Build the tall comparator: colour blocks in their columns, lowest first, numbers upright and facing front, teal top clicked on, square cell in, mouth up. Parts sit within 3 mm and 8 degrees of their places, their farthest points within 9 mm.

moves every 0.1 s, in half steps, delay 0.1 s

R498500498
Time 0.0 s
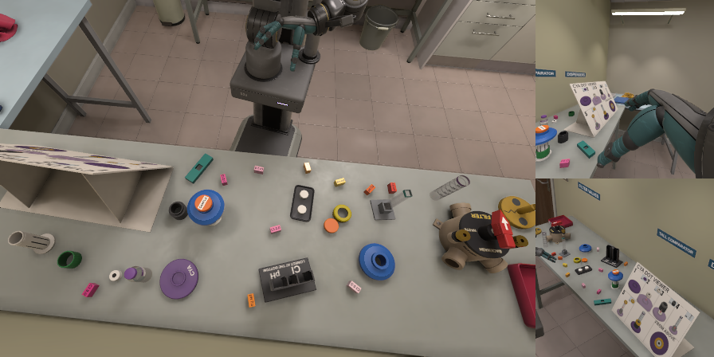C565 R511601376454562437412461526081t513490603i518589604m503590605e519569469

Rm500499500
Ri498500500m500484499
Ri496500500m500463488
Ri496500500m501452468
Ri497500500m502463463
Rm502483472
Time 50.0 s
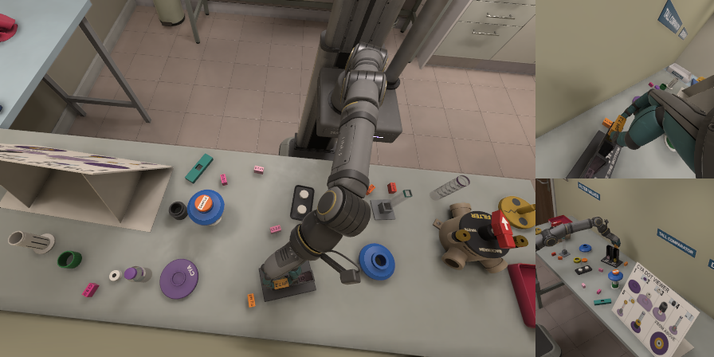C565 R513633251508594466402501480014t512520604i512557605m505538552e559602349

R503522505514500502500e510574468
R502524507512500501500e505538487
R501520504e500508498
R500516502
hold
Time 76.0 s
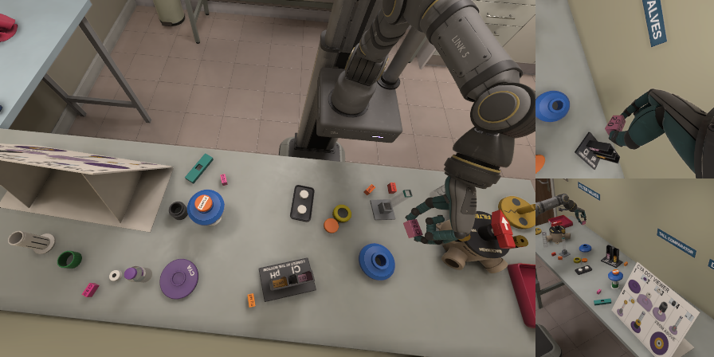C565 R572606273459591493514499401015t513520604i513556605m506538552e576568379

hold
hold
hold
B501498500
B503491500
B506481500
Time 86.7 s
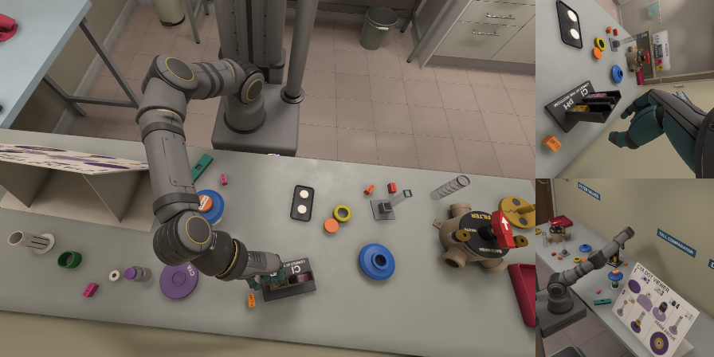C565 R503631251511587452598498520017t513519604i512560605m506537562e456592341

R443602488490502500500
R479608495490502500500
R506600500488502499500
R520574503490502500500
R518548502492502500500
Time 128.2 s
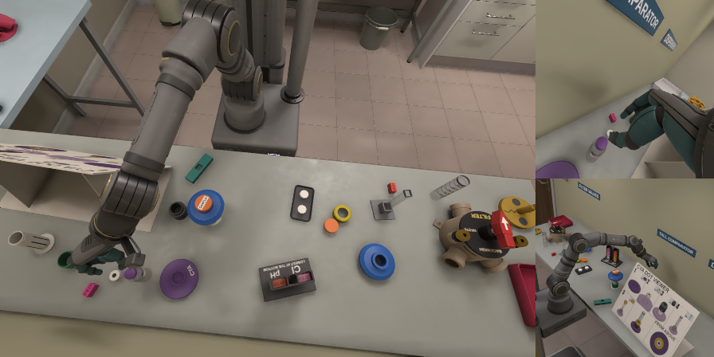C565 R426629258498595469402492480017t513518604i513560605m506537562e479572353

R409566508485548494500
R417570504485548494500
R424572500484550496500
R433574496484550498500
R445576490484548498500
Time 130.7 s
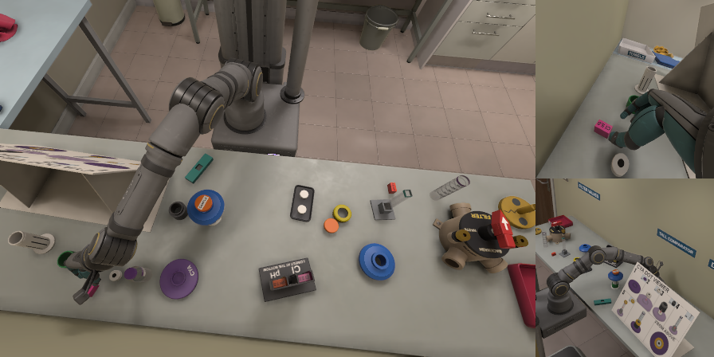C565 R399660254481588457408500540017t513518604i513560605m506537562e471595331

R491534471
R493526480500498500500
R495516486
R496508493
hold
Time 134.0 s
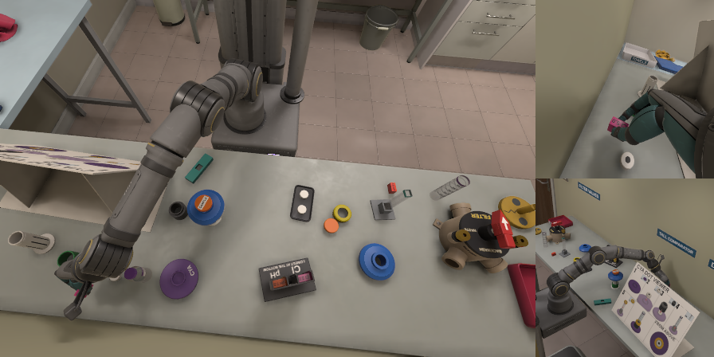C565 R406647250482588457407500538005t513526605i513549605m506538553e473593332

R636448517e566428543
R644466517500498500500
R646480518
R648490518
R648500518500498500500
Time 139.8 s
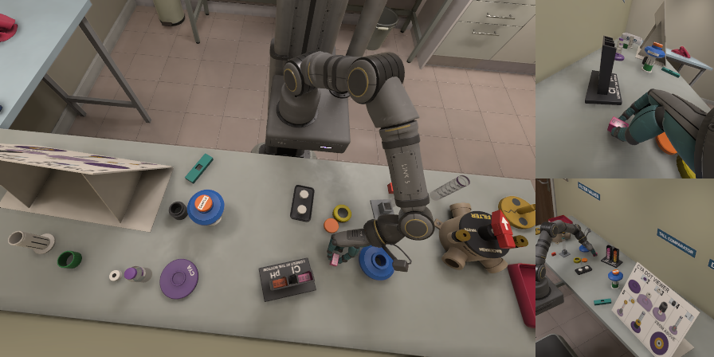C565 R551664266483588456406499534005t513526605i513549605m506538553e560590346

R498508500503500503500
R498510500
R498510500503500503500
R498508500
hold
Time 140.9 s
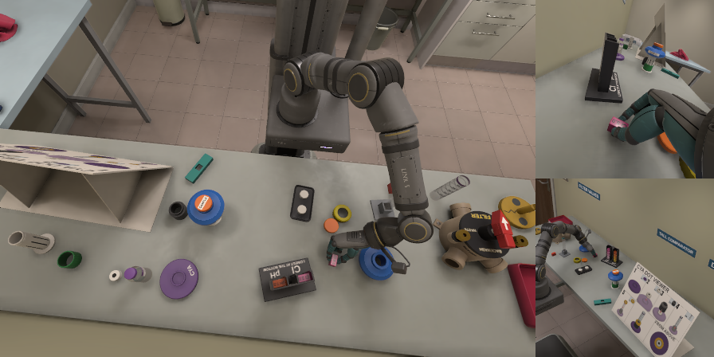C565 R551666266482589458406497534006t513526605i513550606m506538553e561592345

Rt500498500i500502500
Rt500498500i500502500
Rt500494500i499507500m500500501
Rm500501503
Rt500497500m500499504
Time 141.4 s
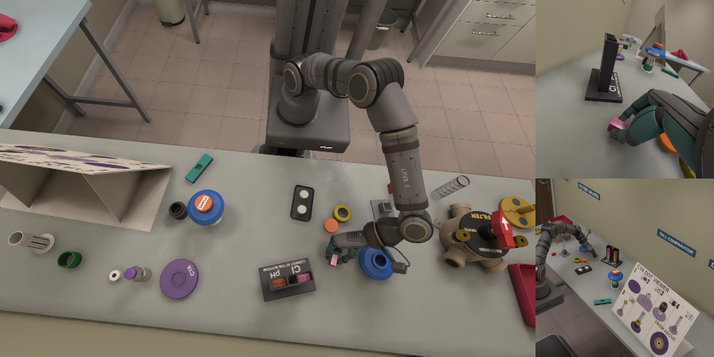C565 R551666266482589458406497534011t513523605i513553606m506538553e561592345

Rm500498506
Rm499499504
Rm499501503
Rm500500502
Rm500500502
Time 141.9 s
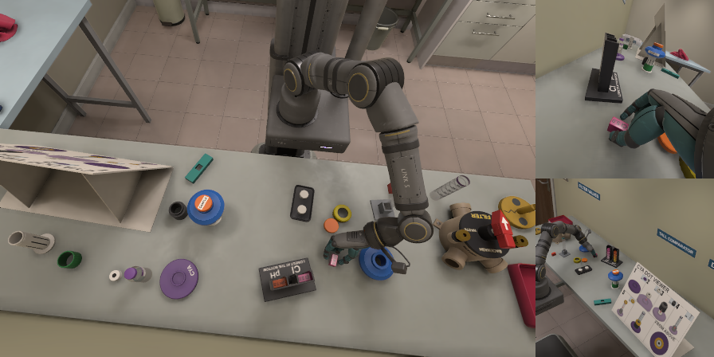C565 R551666266482589458406497534016t513520605i512559606m505537559e561592345

hold
Rm500500502
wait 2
R498492500t500496500i501504500
R498480500t500492500i501508500
R497448497
R493416494500496500500
R489390487500482500500
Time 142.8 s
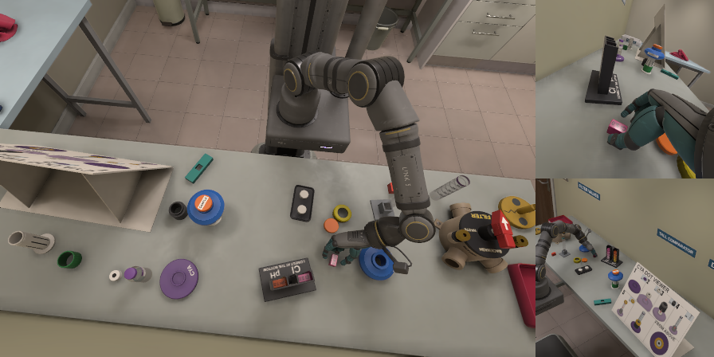C565 R551663266482589458406497534025t513514605i513565606m505537562e560591346

R482378481498468501500
R475374475496456501500
R470372472496450501500
R464374470496448499500
R462380472496448499500
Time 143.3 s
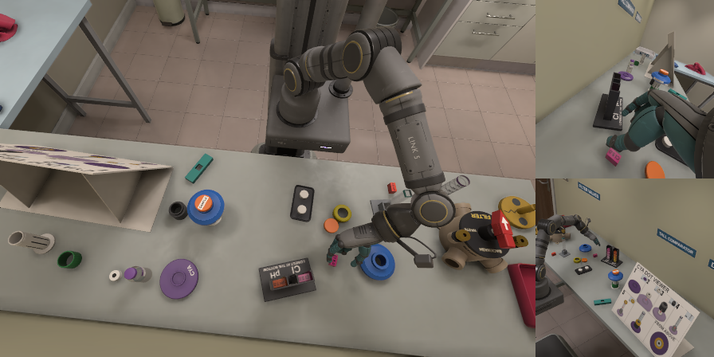C565 R548640262491588453401497514027t513512605i513567606m505537562e554579354

R456390477496448499500
R455400481494448499500
R454412486494448499500
R454424493494450499500
R455440499496450499500
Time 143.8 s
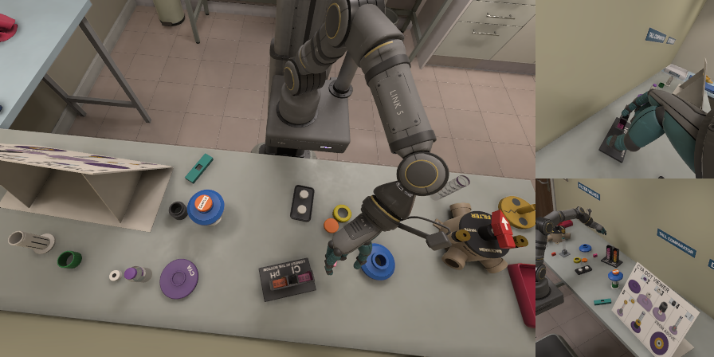C565 R541619257509587451402498478027t513512605i513567606m505537562e544570364

R455456505497448497500
R458472512497448497500
R458484518497448495500
R463500524497448495500
R466512527497448495500
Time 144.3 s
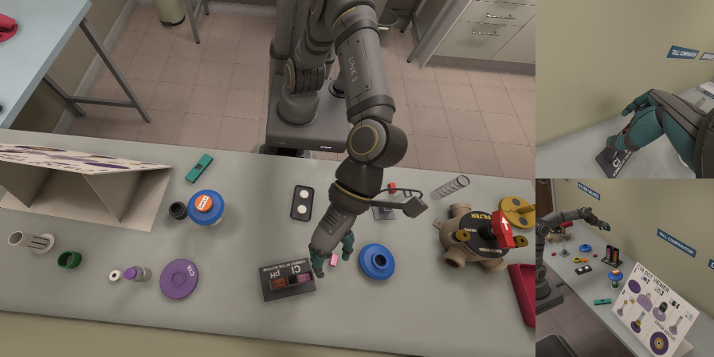C565 R533610259527585455416499446027t513512605i513567606m505537562e536566374

R472526530497448497500
R473536532497448497500
R480548532497448497500
R486556532499448496500
R493564529499448496500
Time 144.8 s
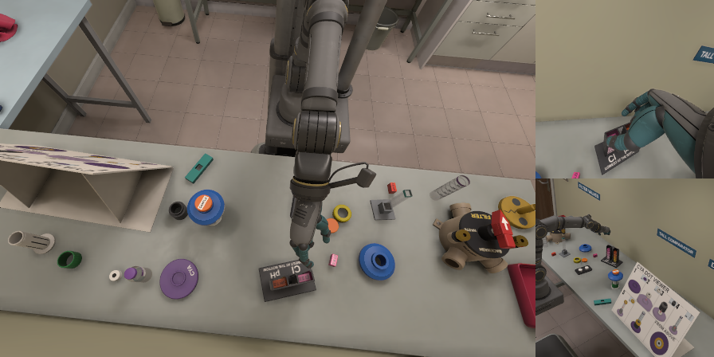C565 R528615265544584467440500420027t513512605i513567606m505537562e532564380

R499570527499450496500
R512590526497460497500
R523610524497474497500
R539626516
R549632504
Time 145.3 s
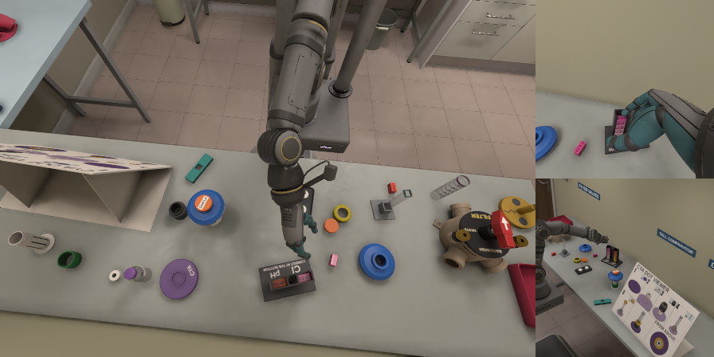C565 R530631271554582481466500406027t513512605i513567606m505537562e529565376

R558624490
R559610480
R549582479
R533554484
R517528490
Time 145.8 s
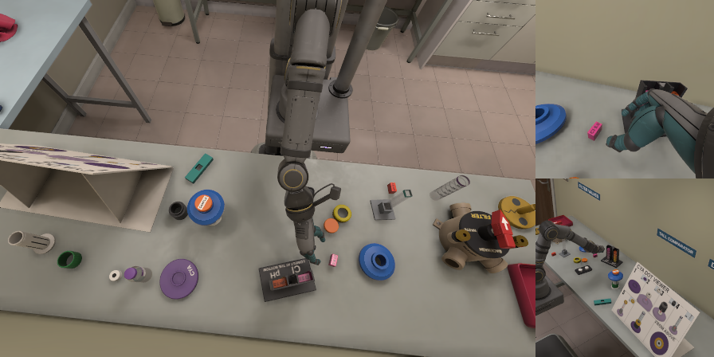C565 R540655270555582482468500405027t513512605i513567606m505537562e527569365

hold
hold
hold
hold
R507504498
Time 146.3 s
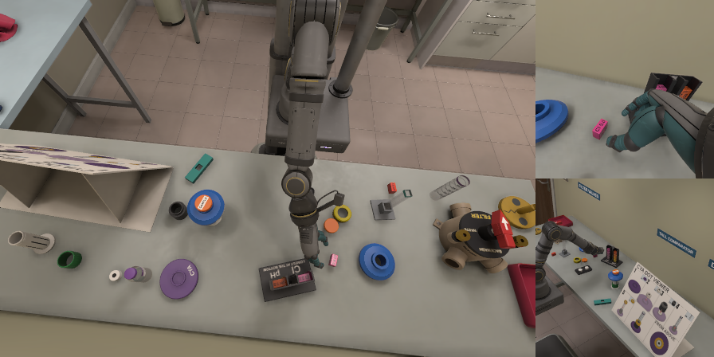C565 R542658269554582482468500405027t513512605i513567606m505537562e526571362

R514512495
R525524490
R534532486
R536534486
R532532487
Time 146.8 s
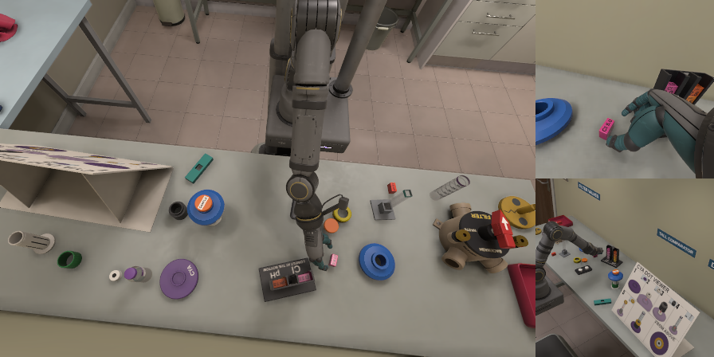C565 R546662267554582482468500405027t513512605i513567606m505537562e527572360

R523524491500502500500
R514514493
hold
R502502499
R500500500
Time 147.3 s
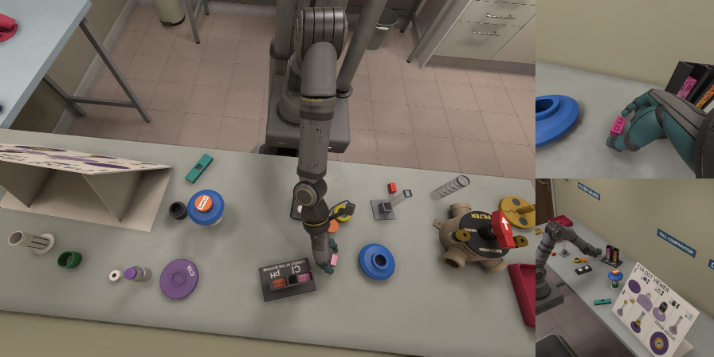C565 R550666266554582481468500405027t513512605i513567606m505537562e529574356

hold
hold
Rt500507500i499495500
hold
Ri500494500
Rt500505500i500492500
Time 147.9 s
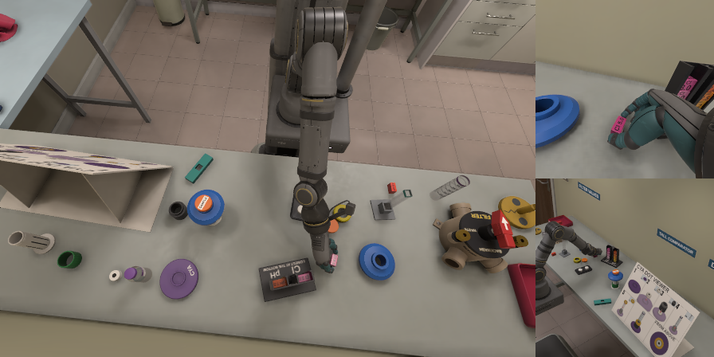C565 R551666266554582481468500405020t513517605i512563606m505537562e529574356

Rt500505500i500492500
Ri500492500
Rt500503499i501494498
Rt501509498i502490497m500500498
Rt501515496i502486495m500500497
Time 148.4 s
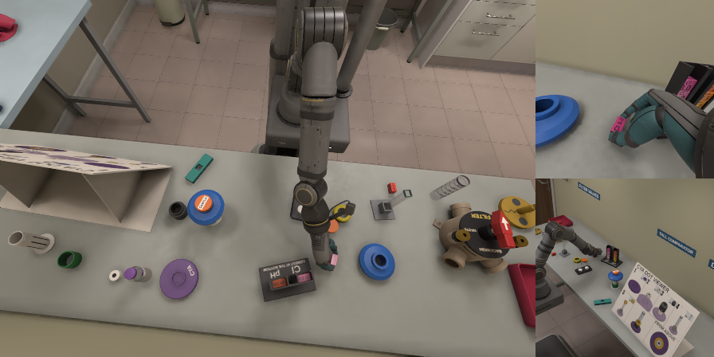C565 R551666266554582481468500405016t513519605i513557606m505537562e529574356

Rt501516496
Rt501516496i502486496m500500497
Rm500500497
Rt501515496
Rm500500497
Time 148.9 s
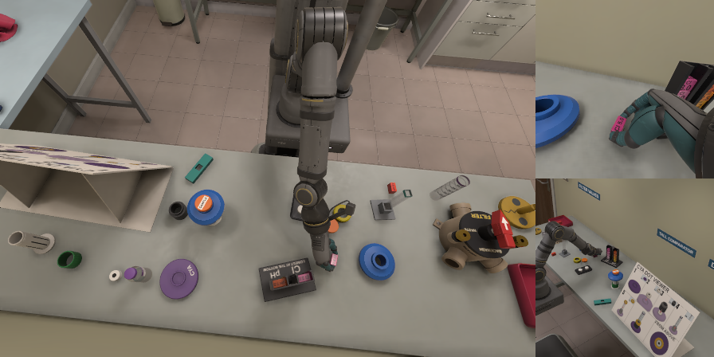C565 R551666266554582481468500405014t513520605i513556606m506537558e529574356

hold
hold
R498492500m500500498
R495482503
R478460513
R457440524m500501498
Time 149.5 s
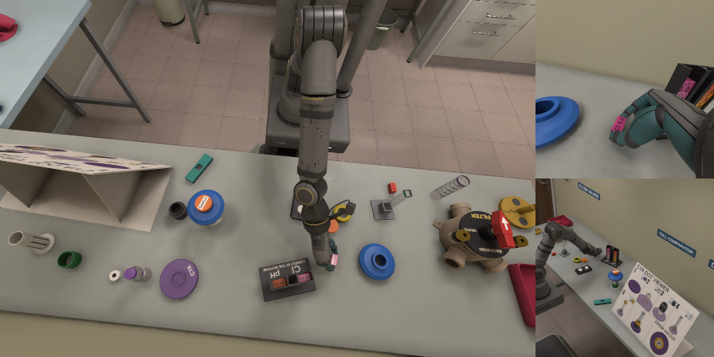C565 R550664266554582481468500405014t513520604i513556606m506537554e529573357

R430422534500502500500
R410412537500508500500
R399406532502520500500
R395404525502532499500
R396404511504542499500
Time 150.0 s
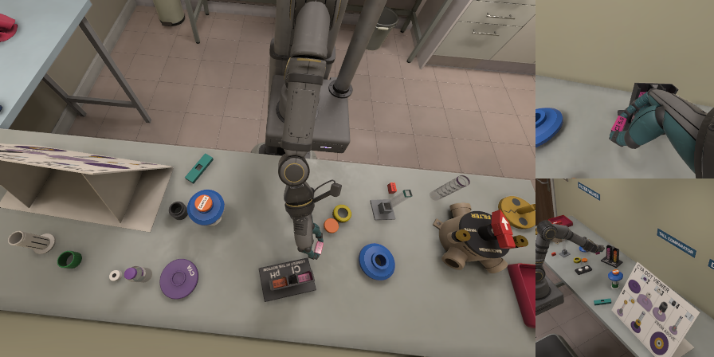C565 R535649272553582478462500407015t513520604i513556606m506538552e527568369

R402404496502548499500
R415408477502550499500
R427416461502552500500
R447428449502552500500
R465440442502552500500
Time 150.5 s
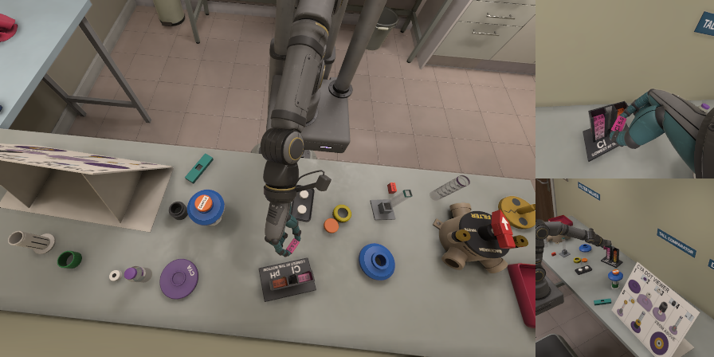C565 R518630269544582464435502424015t513520604i513556606m506538552e530565378

R486456441500552500500
R503468441500552500500
R521486448500552500500
R536500455500554500500t502514497
R547516469500554500500
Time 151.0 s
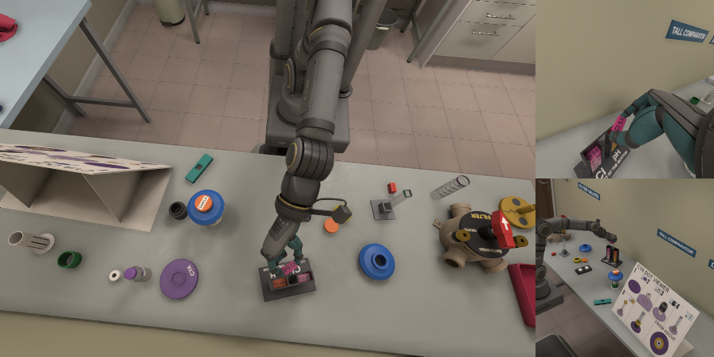C565 R517623257530583453413503450015t513520604i513556606m506538552e535567371

R550528480498552500500
R547538493498544500500t502515496
R539544500498534500500e537518476
R526540502
R514532503
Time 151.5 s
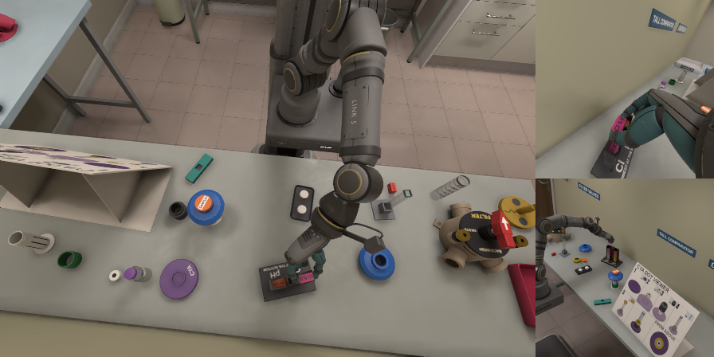C565 R525630254515582445402503479015t513520605i513556606m506538552e545571364

R506520501
hold
hold
hold
R498500501
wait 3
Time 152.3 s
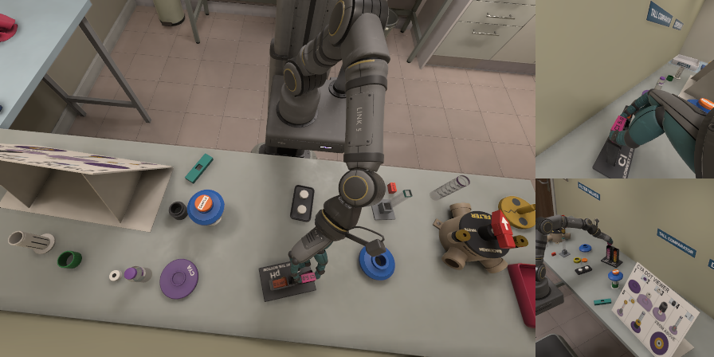C565 R527633254513582445402504481015t513520605i513556606m506538552e547572362

R500510502502498500500
R500520502501496502500
R500524502
R498522501
R498516501
R498514501
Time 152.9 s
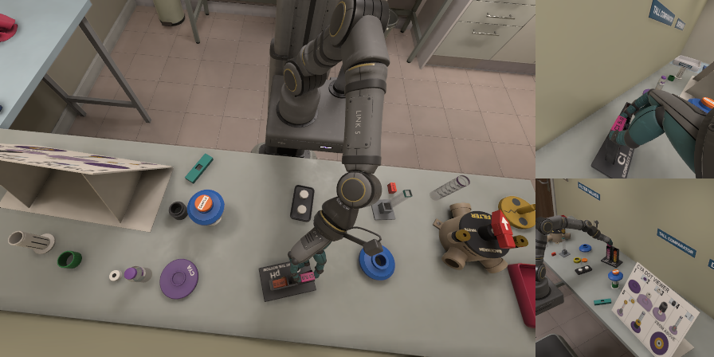C565 R527636255514583446402503480015t513520605i513556606m506538552e547572362

R498510500
hold
hold
hold
hold
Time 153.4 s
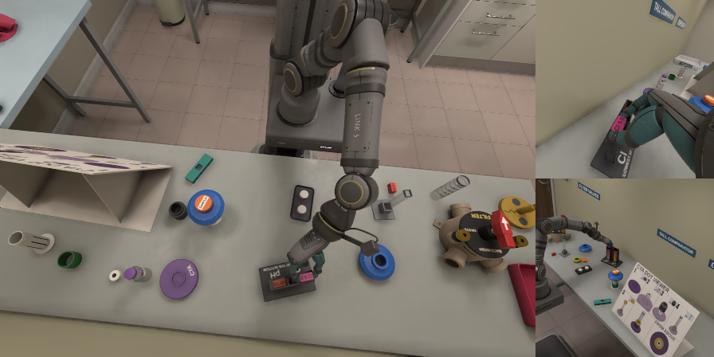C565 R527638255514583446402503480015t513520604i513556606m506538552e548572361

Rt501507498i501492498
Rt500501500i500499500
Rt500499500i500501500
Rt500499500i500502500
Rt500498500i500502500
Rt500497500i500502500
Rt500493500i500507500m500499504
Rt500495500m500498506
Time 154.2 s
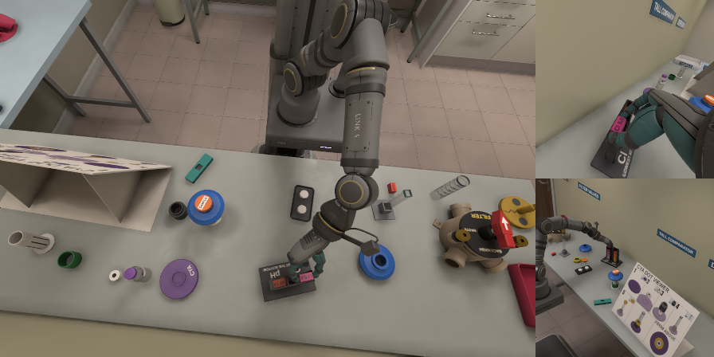C565 R527638255514583446402503480019t513517605i513560606m506538552e548572361

Rt500497500m500499507
Rm500500506
hold
Rm500500503
hold
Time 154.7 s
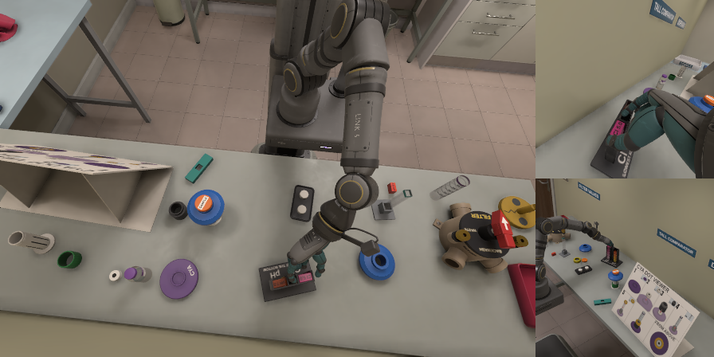C565 R527638255514583446402503480026t513513605i513566606m506537561e548572361

hold
R500492500t500499500i500501500
R501482502
R515468506503494505500
R534456513507488512500
R557446519514480520500
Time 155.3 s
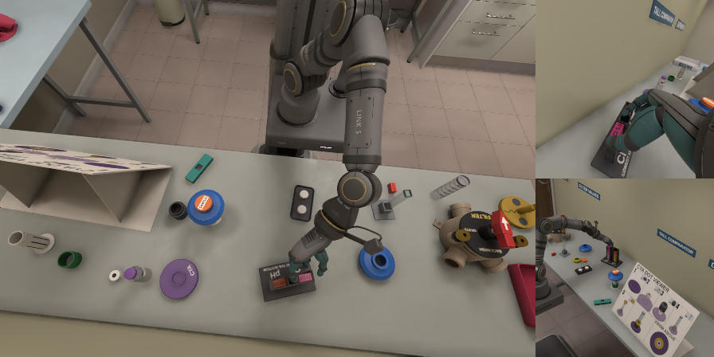C565 R528635255513583446402502478027t513512605i513567606m506536562e548572362

R576440525516474527500
R592436529519470530500
R606436531521468532500
R617440534521468530500
R625446536521468530500
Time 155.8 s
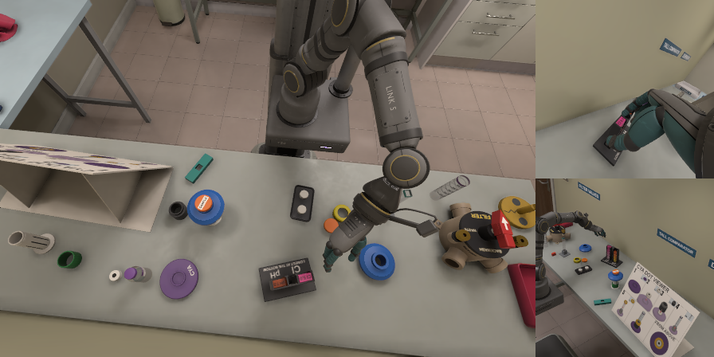C565 R544624261506591458409487460027t513512605i513567606m506536562e548569368

R630454539521470530500
R634462542521470530500
R635472544523470531500
R634482548524468529500
R631496554524468529500
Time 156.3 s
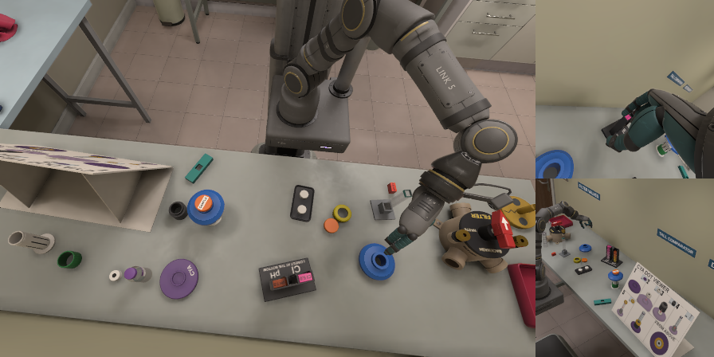C565 R570616269493596472424477440027t513512605i513567606m506536562e554570370

R627508559524468529500
R617524567524468529500
R610536571524468529500
R598550578526468529500
R586562584526468527500
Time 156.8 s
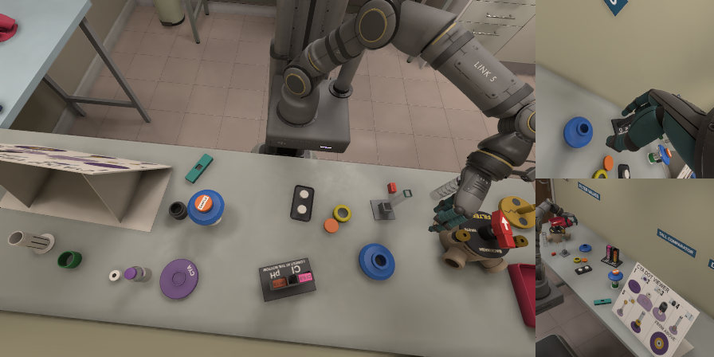C565 R594619282478596485444475421027t513512605i513567606m506536562e563574369

R570576590526468527500
R557584595526468527500
R542592597526468527500
R531596599526468527500
R517596595526468527500
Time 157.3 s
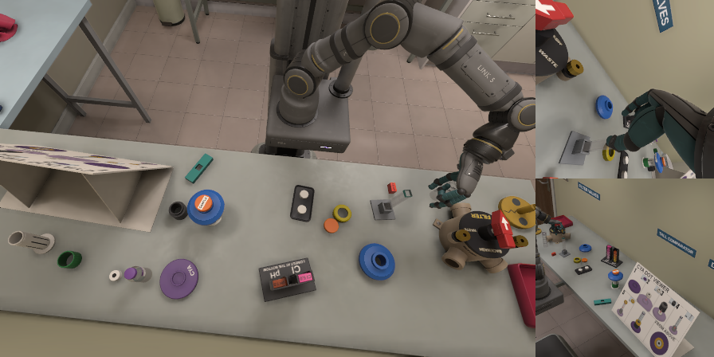C565 R608637303460592496470483406027t513512605i513567606m506536562e569576374

R509594589529470526500
R501584577529470526500
R495572561527472523500
R494552542520478517500
R494534525514484512500
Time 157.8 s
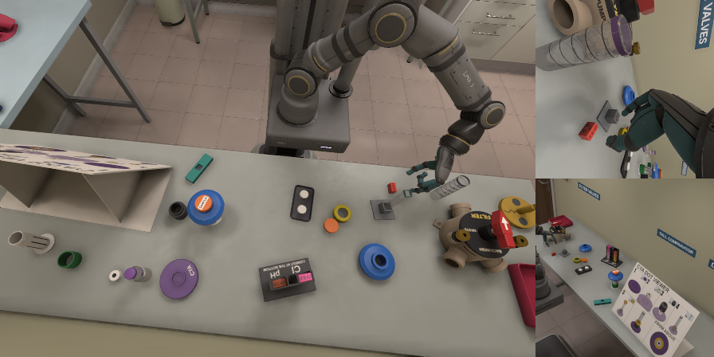C565 R608652317446584502490496401027t513512605i513567606m506536562e571577376

R495518511
hold
hold
R498500500
R498500500
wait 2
R497508497
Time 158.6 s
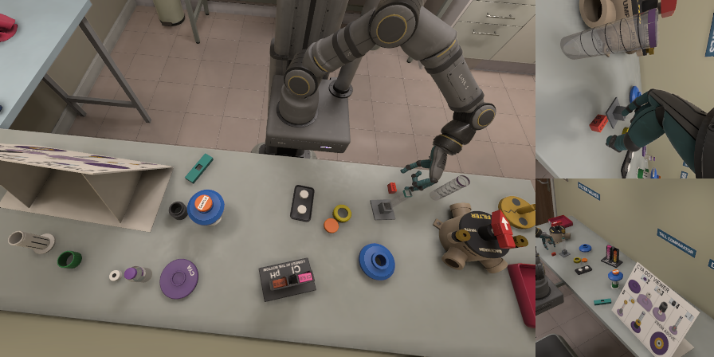C565 R608655320443582502495500400027t513512605i513567606m506536562e572577376

R493518494
R490536491500502500500
R486546490
R484548492
R484542496
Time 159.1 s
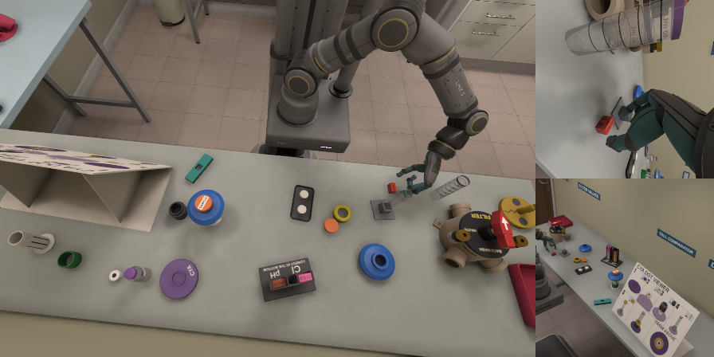C565 R606661319443582503495500400027t513512605i513567606m506536562e573579375

R486532499
R490520500
R494510499502502500500
hold
hold
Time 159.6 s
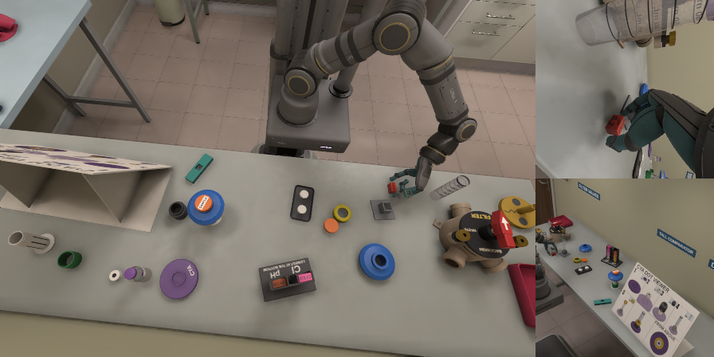C565 R604666318443582503494500400027t513512605i513567606m506536562e574580374

R498500500
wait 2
Rt500505500i500495500
hold
Rt500505500i500494500
Rt500505500i500493500
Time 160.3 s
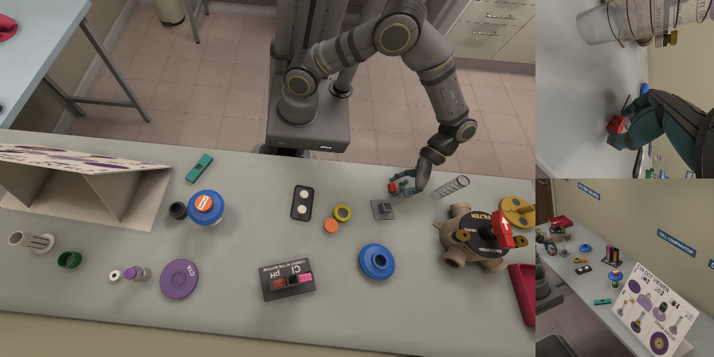C565 R604666318443582504494500400022t513515605i513563606m506536562e574580374

Ri500493500
Rt500504500i500493500
Rt499500500i500496499
Rt500506499i501493498m500500499
Rt500511497i501489496m500500497
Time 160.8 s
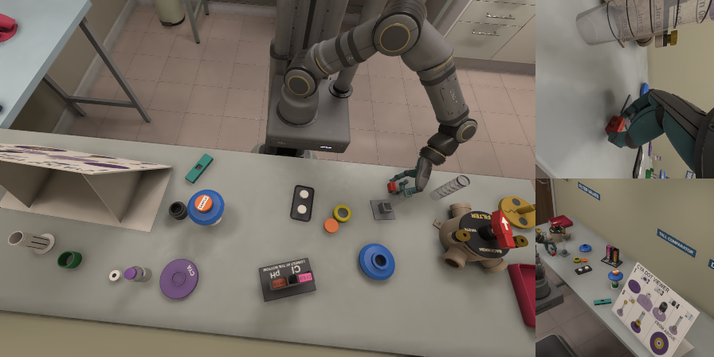C565 R604666318443582504494500400016t513517605i513556606m506536562e574580374

Rt501516496i502486496
Rm500500497
Rm500500497
Ri502486496
Rm500500497
hold
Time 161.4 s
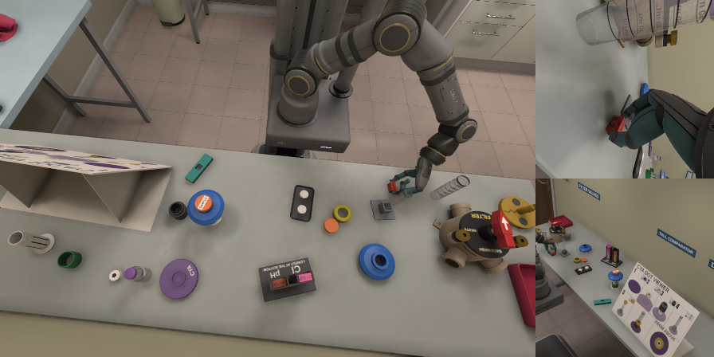C565 R604666318443582504494500400014t513519604i513556605m506537557e574580374

hold
R498490500m500500498
R499478498500498500500
R499446496500496500500
R499416489500492500500m500501498
R499386479500482500500
